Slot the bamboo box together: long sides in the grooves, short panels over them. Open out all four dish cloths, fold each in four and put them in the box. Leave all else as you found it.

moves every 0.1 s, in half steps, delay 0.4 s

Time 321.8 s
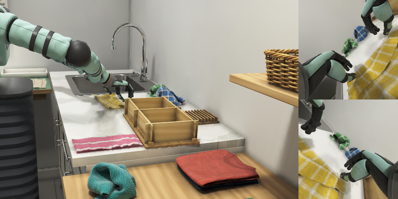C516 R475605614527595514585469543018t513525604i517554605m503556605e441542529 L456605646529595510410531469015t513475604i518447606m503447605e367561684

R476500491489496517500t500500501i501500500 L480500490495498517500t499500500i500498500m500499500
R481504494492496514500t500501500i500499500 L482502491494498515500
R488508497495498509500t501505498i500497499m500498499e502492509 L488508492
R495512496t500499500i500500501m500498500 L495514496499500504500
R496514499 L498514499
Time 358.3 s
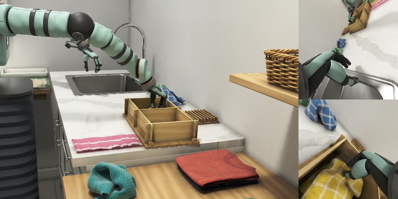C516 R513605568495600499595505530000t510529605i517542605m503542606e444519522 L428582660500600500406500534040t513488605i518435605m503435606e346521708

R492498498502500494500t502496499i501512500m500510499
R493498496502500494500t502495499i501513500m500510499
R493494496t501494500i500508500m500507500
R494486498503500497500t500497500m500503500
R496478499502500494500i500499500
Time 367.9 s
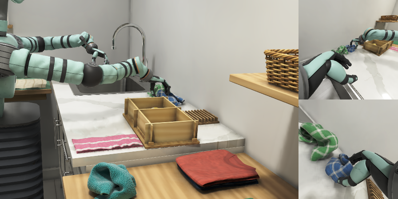C516 R517603626523597510589475538045t512510604i518568605m503568605e447565549 L436577668501571429400500499030t513482605i518439605m503439605e341557712

Rt500504500i500495500m500496500
Rt500504500i500495500m500496500
Rt500504500i500495500m500496500
Rt500504500i500494500m500496500
Rt500504500i500494500m500496500
Rt500504500i500494500m500496500
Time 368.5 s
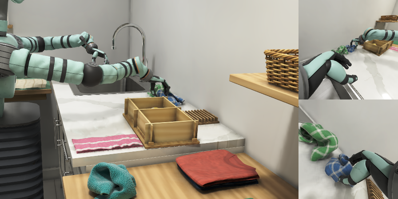C516 R517603626523597510589475538033t513516604i518561605m503562605e447565549 L436577668501571429400500499030t513482605i518439605m503439605e341557712

Rt500504500i500494500m500496500
Rt500504500i500494500m500496500
Rt500504500i500494500m500496500
Rt500504500i500494499m500496500
Rt500504500i500493499m500496500
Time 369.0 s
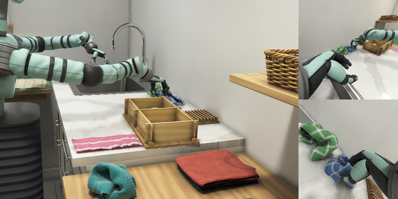C516 R517603626523597510589475538020t513522604i518552606m503556605e447565549 L436577668501571429400500499030t513482605i518439605m503439605e341557712

Rt500505500i500494499m500495500
Rt500505500i500495499m500495500
Rt500505500i500495499m500495500
Rt500506500m500495500
Rt500508499m500495500
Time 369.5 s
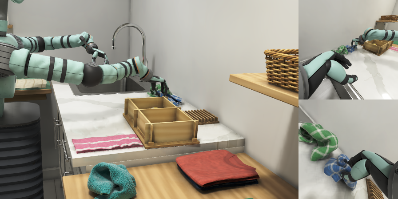C516 R517603626523597510589475538007t513527605i518543605m503550605e447565549 L436577668501571429400500499030t513482605i518439605m503439605e341557712

Rt500504499m500494500
Rt500506498m500496499
Rt501511497i498493497m500498498
Rt501516495i498491496m500497497
Rt501517495i498491496
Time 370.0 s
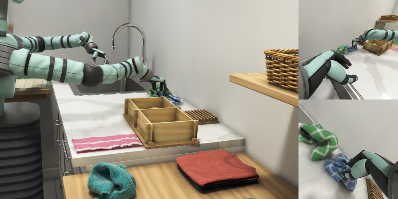C516 R517603626523597510589475538002t512528606i519542605m503543606e447565549 L436577668501571429400500499030t513482605i518439605m503439605e341557712

Rm501496498
hold
hold
R495486496
R493476496
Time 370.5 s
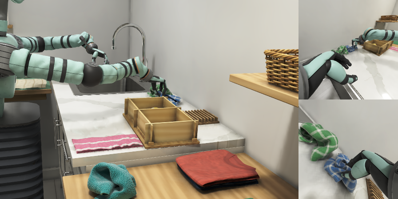C516 R517603626523597510589475538001t512528606i518541605m503543605e447565549 L436577668501571429400500499030t513482605i518439605m503439605e341557712

R493466494
R492458493
R487456494e505478491
R481454494
R469454491499498502500
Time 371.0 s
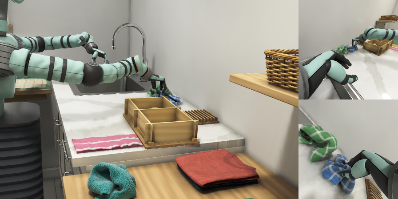C516 R517599626523597510589475538001t512529606i518542605m504543606e448564547 L436577668501571429400500499030t513482605i518439605m503439605e341557712

R457454489499496504500
R451456488499498504500
R450456487499498504500
R449456489499496504500
R448456491498496506500
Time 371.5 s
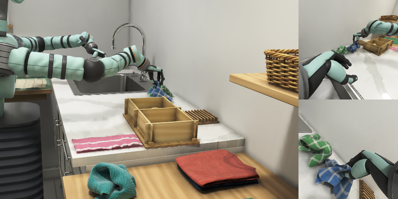C516 R511588625523597510589475539001t512529606i518542605m504543606e450559542 L436577668501571429400500499030t513482605i518439605m503439605e341557712

R445464490
R441474489497496503500e503486484
R439482488497494503500e503486484
R434488489499492504500
R434490489499492504500
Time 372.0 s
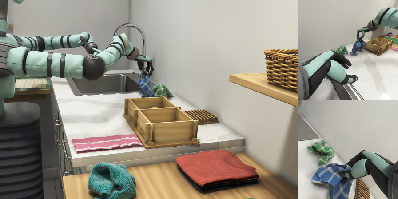C516 R497576623519598510588479542001t512529606i518542605m504543606e451555537 L436577668501571429400500499030t513482605i518439605m503439605e341557712

R436492490499492504500
R448492493499494504500
R462494493
R480496496499498502500
hold
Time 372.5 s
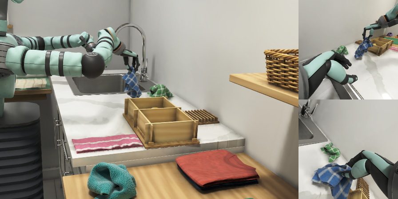C516 R480573621517598509586481547001t512529606i518542605m504543606e451553532 L436577668501571429400500499030t513482605i518439605m503439605e341557712

hold
hold
hold
hold
hold
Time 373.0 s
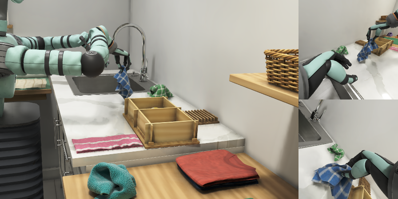C516 R473572620515598509585482550001t512529606i518542605m504543606e452552532 L436577668501571429400500499030t513482605i518439605m503439605e341557712

R497496497
R497486497e498488501 L497488497e504498499
R497472495e494472500 L497472497e504488495
R495456494e488458499 L497458497e504476493
R495446496e485450500 L495448494e505468491
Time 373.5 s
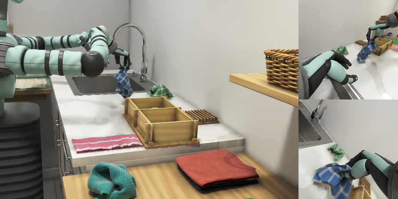C516 R473572620515598509585482550001t512529606i518542605m504543606e452552532 L436577668501571429400500499030t513482605i518439605m503439605e341557712

R497442497e487448502 L495442494e507464492
R499448498e487454502 L499446498e506464493
R501458498e489460501 L501456498e506466493
R501462496e489464501 L502462499e504468493
R499460496e489462501 L501460496e504468493
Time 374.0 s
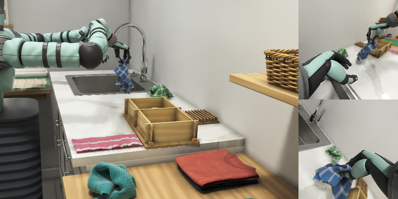C516 R473562620515598509585482550001t512529606i518542605m504543606e449540531 L436567667501571429400500499030t513482605i518439605m503439605e341550711

R499458498e489460501 L499458498e502464492
R499458498e491460503 L497458497e504464493
R499458498e491462503 L499458498e504466493
R501466498e491468502 L501466498e504470493
R501480496e493478502 L501478498e504478493
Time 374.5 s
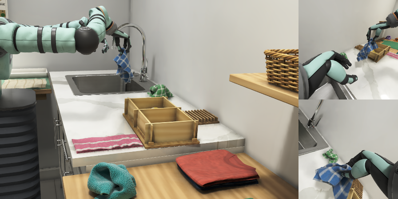C516 R473550620515598509585483550001t512529606i518542605m504543606e446528531 L436555668501570429400500499030t513482605i518439605m503439605e341539709

Re498496501 L501492496e503494497
R499498498500500500500
hold
hold
L497494497
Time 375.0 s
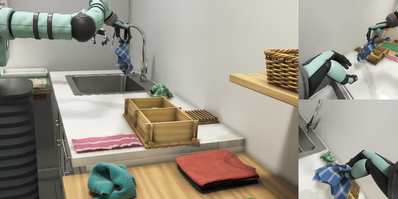C516 R473542620515598509585483550001t512529606i518542605m504543606e444521531 L436546668501571429400500500030t513482605i518439605m503439605e341532708

hold
hold
hold
hold
hold
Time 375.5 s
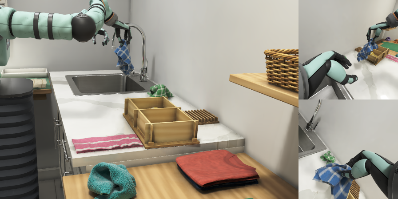C516 R473542620515599509585483550001t512529606i518542605m504543606e444521531 L437547668501571429400500499030t513482605i518439605m503439605e341533708

hold
hold
hold
hold
hold
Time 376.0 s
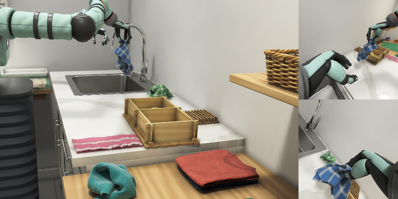C516 R473542620515599509585483550001t512529606i518542605m504543606e444521532 L437547668501571429400500499030t513482605i518439605m503439605e341533708

hold
hold
hold
hold
hold
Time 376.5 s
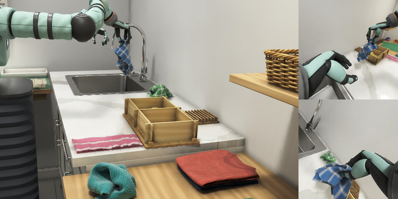C516 R473542620515598509585483550001t512529606i518542605m504543606e444521532 L436547668501571429400500499030t513482605i518439605m503439605e341533708

hold
hold
hold
R499496498500494500500 L500500494498496501500t500498500
R499496498500486500500 L502504492493494504500t500494499i500503500m500501500
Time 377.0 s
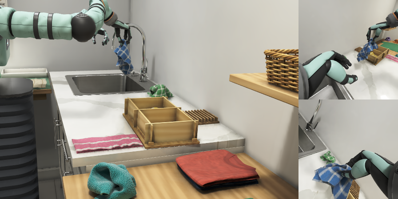C516 R473542620515598509585483550001t512529606i518542605m504543606e444521532 L436547668501571429400500499030t513482605i518439605m503439605e341533708

R499494498500478500500 L505508489486490504500t500499500i500501500
R499494498500472500500 L506512487484488506500
R499494498500470500500 L506514485481486507500
R499494498502470501500 L506514485481486507500
R501494498502470501500 L506512485481486507500t500501500
R501494498500470500500 L508512486481486507500
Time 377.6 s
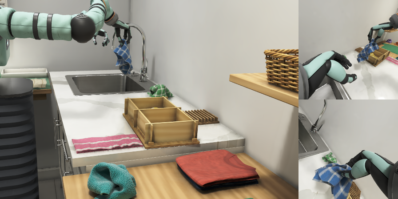C516 R473542621513599510578483560001t512529606i518542605m504543606e444522529 L438549666503565424400497494026t513479604i518441605m503440605e341535707

R499494498500470500500 L508514486484486506500
R499494498500472500500 L506514485484486506500
R499494498500472500500 L506512485481486507500
R498492499502470501500 L506512485481486507500
R498494499502470501500 L506514485481486507500
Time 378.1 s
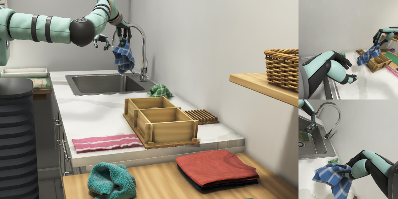C516 R473541621510599514557483580001t512529606i518542605m504543606e444525526 L440553663509551414402487482028t513481605i518440605m503440605e341538707

R500494500500470500500 L506514487481486507500
R498494499500470500500 L506512487484486506500
R499494498501470498500 L506514485484486506500
R499494498501470498500 L505514483481486507500
R498494499500470500500 L505512485481486507500
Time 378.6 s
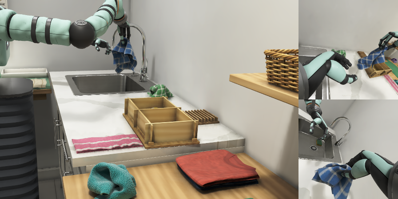C516 R473540622505598516533483593001t513529606i518542606m504543606e444526527 L443557659518536409407476472028t513481605i518440605m503440605e340542706

R500494500500470500500 L506514485481486507500
R500494500500470500500 L506514485481486507500
R499494498500472500500 L506514485484486506500
R498494499500472500500 L506512485484486506500
R498494499500472500500 L507512483483486508500
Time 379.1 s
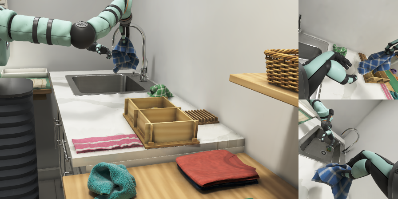C516 R473539622501598517504483598001t513529606i518542606m504543606e444527532 L445561656529522407413465465028t513481605i518440605m503440605e340544705

R498494499500474500500 L508514479484488506500
R499494498500482500500 L510514474489492503500
R499496498498490499500 L512514466495496503500
L515516463
L516518461
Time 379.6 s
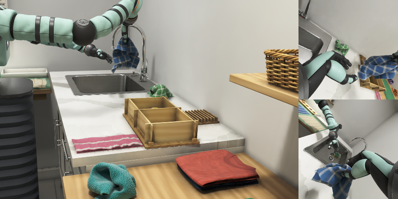C516 R473539623496598517477483596001t513529606i518542606m504543606e443524540 L448566652540508409421453461028t513481605i518440605m503440605e342545705

L513514469
L509508478
R497496497 L504502487
hold
hold
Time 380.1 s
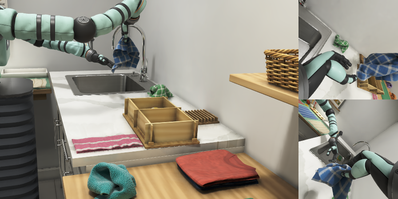C516 R473539623494599516471483594001t513529606i518542606m504543606e442523541 L452571643542505409423450461028t513481605i518440605m503440605e348550701

hold
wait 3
R495496496502498499500 L497500495501506498500e508486502
R490496497502496499500 L499502498501512496500e513480504
R488498497500494500500 L503502503500518494500
R484498497500492500500 L504502501500524494500
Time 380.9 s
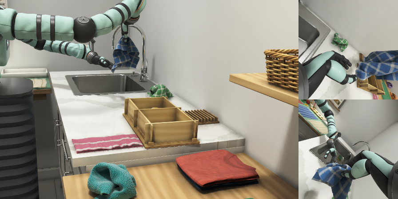C516 R473538623494599516471483594001t513529606i518542606m504543606e442523541 L453572641542505410423450461028t513481605i518440605m503440605e349552700

R484496497500490500500 L502502501500528492500
R485496495500490500500 L502504501498528491500
R482496497500492500500 L502504501498528491500
R483498495500492500500 L502502501500528492500
R485496495500490500500 L504502499500528492500
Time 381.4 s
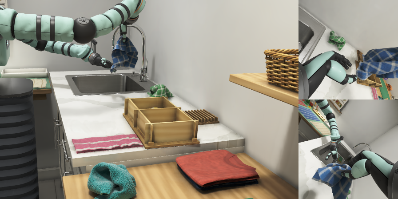C516 R471538623494599516466483592001t513529606i518542606m504543606e442524541 L454573642527504404415453474028t513481605i518440605m503440605e351558696

R484496497500490500500 L504504499500528492500
R484496497500492500500 L502504499500528492500
R484496497499492502500 L502504499500526492500
R482496497499492502500 L502504499500526492500e554494464
R482498497500492500500 L502502499500528492500
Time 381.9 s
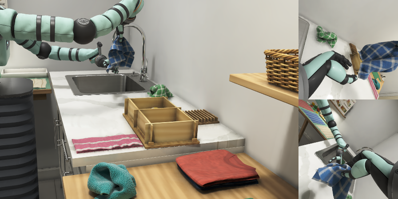C516 R467538623493599515458483589001t513529606i518542606m504543606e442524542 L454575642500502400408461499028t513481605i518440605m503440605e359563688

R485498495500492500500 L502502499500528492500e564484454
R487496496500492500500 L501504496500524492500
R488496497500494500500 L496502484502518494500
R490496497500496500500 L493496475501510496500e517500478
L490494470e501516482
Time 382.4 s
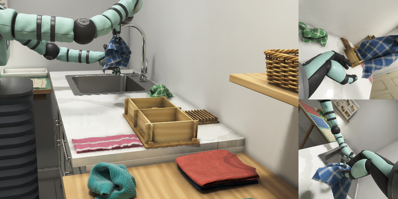C516 R463538623491599514451483585001t513529606i518542606m504543606e442525542 L455577643474502403408469524028t513481605i518440605m503440605e373561678

L491492468e494520486
L491494474e495516490
L493496481e497510495
L497496489e503502497
Le505498497
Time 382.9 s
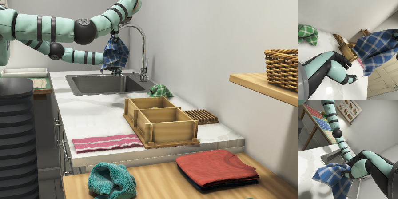C516 R461538622490599514447483583001t513529606i518542606m504543606e442525542 L454577638464503407410472534028t513481605i518440605m503440605e376563672

hold
L496496499
hold
hold
L494494492
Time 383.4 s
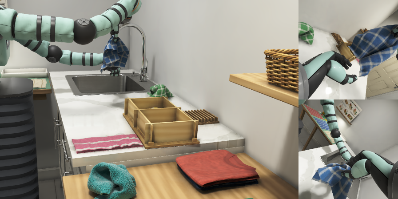C516 R461538622490599514448483583001t513529606i518542606m504543606e442525542 L453577635464503407410472534028t513481605i518440605m503440605e375564672

L490494485
L486494477
L484492470500502500500
L484492470
L487492473
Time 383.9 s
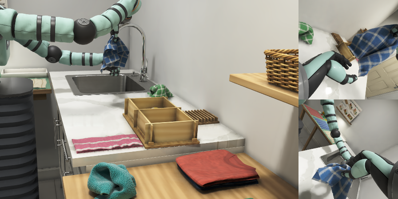C516 R461538622490599514448483583001t513529606i518542606m504543606e442525542 L452577633464503407410472534028t513481605i518440605m503440605e374566672

L488494476
L492494479
L494494484
L495496488
hold
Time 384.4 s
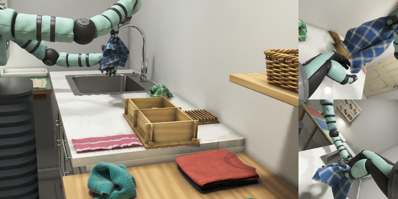C516 R461538622490599514448483583001t513529606i518542606m504543606e442525542 L449576626463503407410472534028t513481605i518440605m503440605e370569672

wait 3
Lt500497500i500502500m500502500
Lt500495500i500505500m500504500
Lt500495500
Lt500495500i500505500m500504500
Lt500496500i500505500m500504500
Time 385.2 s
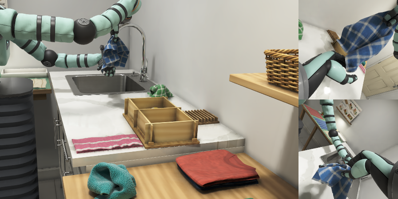C516 R461538622490599514448483583001t513529606i518542606m504543606e442525542 L448575624463503407410472535027t513480605i518441605m503441605e369570672

Lt500496500i500505500m500504500
Lt500496500i500505500m500504500
Lt500495500i500505500m500504500
Lt500495500i500505500m500504500
Lt500495500i500506500m500504500
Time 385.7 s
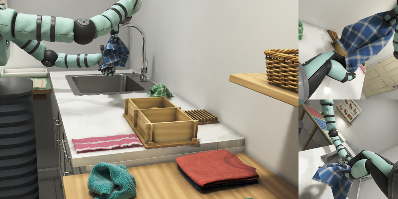C516 R461538622490599514448483583001t513529606i518542606m504543606e442525542 L448575624463503407410472535013t513473605i518449605m503447605e369570672

Lt500495500i500506500m500504501
Lt500495500i500506499m500504500
Lt500494500i500507498m500505500
Lm500506499
Lt500497499i500503499m500506500
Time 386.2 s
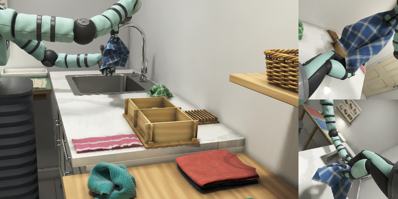C516 R461538622490599514448483583001t513529606i518542606m504543606e442525542 L448575624463503407410472535001t513467605i518455606m503453605e369570672

Lm500506499
Lt501486497i499506498m500502499
Lt501481495i498508497m501502498
Lt502480494i498509496m501503497
hold
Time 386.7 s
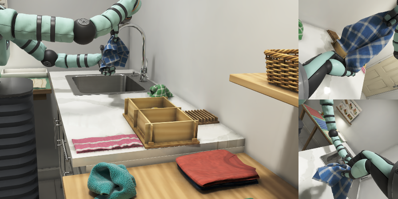C516 R461538622490599514448483583001t513529606i518542606m504543606e442525542 L448575624463503407410472535000t512469606i518458605m503459606e369570672

hold
hold
R500502485501502502500 L498494499502498499500
R502510471502506507500 L499490502504498499500
R504518457502510513500 L503484503507498498500
R506522445503512518500 L505480504509498497500
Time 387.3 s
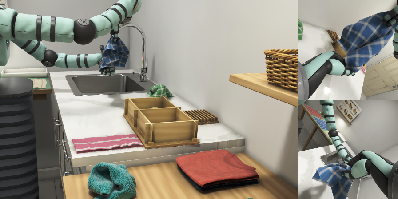C516 R461538622490599514448483583001t513529606i518542606m504543606e442525542 L448575624463503407410472535000t512466606i517456606m504457606e369570672

R505524439504514520500 L505480504509498498500
R505524441504514520500 L505480506509498498500
R506526445503514520500 L505478506511498497500
R505524454503514520500 L503476505514496496500
R503522470503512518500 L502472507521494494500
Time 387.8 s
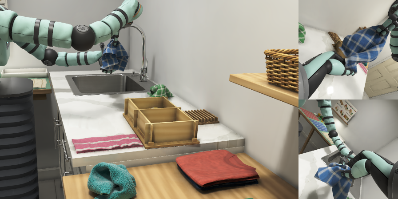C516 R462543612481597518457476587001t513529606i518542606m504543606e443533529 L449573625465509407409472531000t512466606i517456606m504457606e369568674

R501520482505512518500 L505468506525494493500
R501520490505514518500 L505466506527492493500
R502520492503514518500 L505464506529492492500
R502520492503512518500 L505464504529492492500
R502520492503514518500 L505462504529492492500
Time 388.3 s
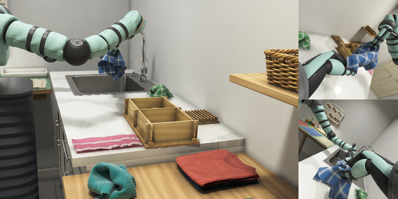C516 R463550601467591525474466590001t513529606i518542606m504543606e440542517 L451567627469525408407471523000t512466606i517456606m504457605e370563679

R502520492503514520500 L503464503529492492500
R500518492503512518500 L503466503528494491500
R500514494502510513500 L503472503523496494500
R499510496502508509500 L501478502516496496500
R499504498503504505500 L500486500509498497500
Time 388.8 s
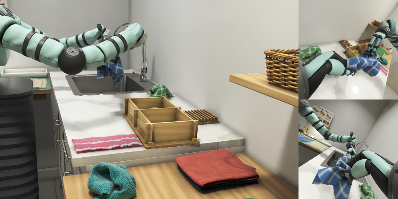C516 R464556599455583534493460591001t513529606i518542606m504543606e437549514 L454559629479551417404474508000t512466606i517456606m504458605e372553686

R498500499501502502500
hold
hold
hold
hold
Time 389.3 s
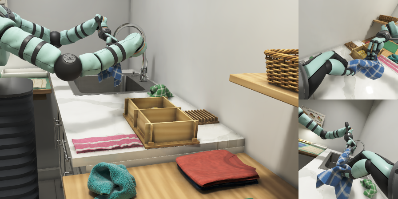C516 R465560598450577539504457590001t513529606i518542606m504543606e436552512 L455554630485565425402479501000t512466606i517456606m504458605e373547687

R496496499 L496498499
R496496501
hold
hold
hold
hold
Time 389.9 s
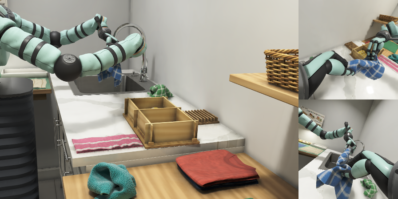C516 R465560598450577539504457590001t513529606i518542606m504543606e436552512 L455554630485565425402478501000t512466606i517456606m504458605e373548687

R499498498501502502500t501513496i499492497m500498498 L498490499506498500500
R499500496502506507500t500505498i500501500m500505500 L501482498513496498500
R502502492501508511500t500495499i500511501m500512500 L503474497521494494500
R503506490502510513500t500492499i500514500m500512500 L504468495525492493500
R503506490504512516500t500490500i500517500m500510500 L504466493528494491500
R503506490504512516500t500494500i500508499 L506466495528494491500
R503506490504512516500t500498500i500502499 L506466495527492493500
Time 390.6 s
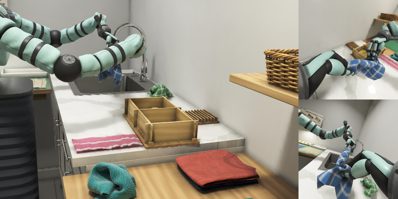C516 R465560598448575541508457590003t513530605i518544606m504546605e435553511 L455552630487570430402480498000t512466606i517456606m504458605e375544688

R503504490504512516500 L506466495527492493500
R503506488503512518500 L504470495525494493500e522470488
R503506488503514520500 L504472495523494494500
R504508487504516520500 L502476494518496495500
R505506483504518522500 L502478494516496496500
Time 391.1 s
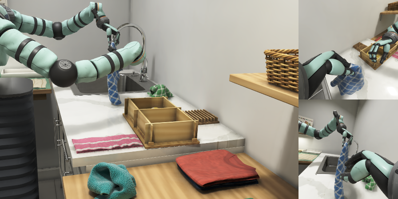C516 R466562595443565549525456586025t513521605i518558605m504558605e432558508 L458544629498586449401489486000t512466606i517456606m504458605e380532688

R503506482504518522500 L502480494514496496500
R503508484506518523500 L502480494514496496500
R505508485505518524500 L500480494514496496500
R505506485505516524500 L500480494514498496500
R505506485506516523500 L501480496514498496500
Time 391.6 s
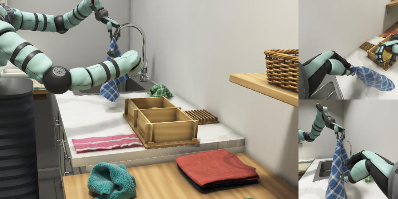C516 R468564592439552561546460580025t513521605i518558605m504558605e427562502 L460539628504594467402498480000t512466606i517456606m504458605e384525685

R505508485504518522500 L501480496511496497500
R503508484503518524500 L502480494511496497500
R503506484505518524500 L502482494514496496500
R503506484506518523500 L501480496514496496500
R503506484504518522500 L501480496514496496500
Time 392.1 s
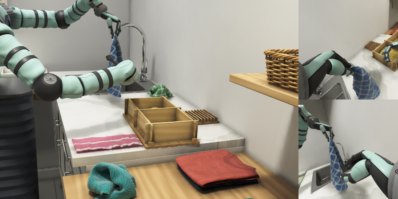C516 R470566588441534573566469568025t513521605i518558605m504558605e422567497 L461534627509597479403504478000t512466606i517456606m504458605e386519682

R505506485504518522500 L501482496514496496500
R503506484506516523500e483504480 L501480496514496496500
R502506486505516524500 L501480496513498498500
R502506486504516522500 L501482496513498498500
R501506488503514518500 L499486496509498497500
